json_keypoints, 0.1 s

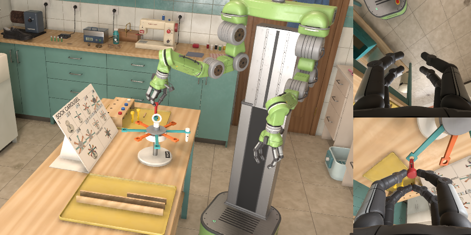R 441 -425 1094, -4 -26 -96, 99 -17 1, 16, tips 18 -16 146, 18 16 146, -18 6 143, -18 -6 142. L 505 196 1002, 0 0 -100, 27 96 0, 35, tips 18 26 147, 18 -25 147, -18 -26 147, -18 26 147. Base. Camera 1868 487 1809, -79 -43 -43, -50 86 7
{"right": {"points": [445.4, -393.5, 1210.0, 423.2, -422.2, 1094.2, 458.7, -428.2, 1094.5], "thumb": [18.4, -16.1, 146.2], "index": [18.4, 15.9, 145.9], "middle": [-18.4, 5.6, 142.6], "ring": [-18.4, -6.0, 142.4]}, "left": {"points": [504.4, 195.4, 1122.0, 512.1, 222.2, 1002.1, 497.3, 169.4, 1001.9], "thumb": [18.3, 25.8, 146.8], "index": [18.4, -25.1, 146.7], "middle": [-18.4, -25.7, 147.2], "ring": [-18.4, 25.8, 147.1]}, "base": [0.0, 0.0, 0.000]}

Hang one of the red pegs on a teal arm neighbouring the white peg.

{"right": {"points": [445.7, -393.1, 1194.4, 430.7, -423.1, 1078.7, 451.6, -426.7, 1078.9], "thumb": [18.4, -2.5, 140.7], "index": [18.4, -3.9, 137.5], "middle": [-18.4, -2.7, 138.9], "ring": [-18.4, 2.2, 138.7]}, "left": {"points": [504.3, 195.5, 1122.0, 512.1, 222.2, 1002.1, 497.2, 169.4, 1001.9], "index": [18.4, -25.2, 146.6], "middle": [-18.4, -25.8, 147.1]}, "base": [-0.1, 0.0, 0.000]}
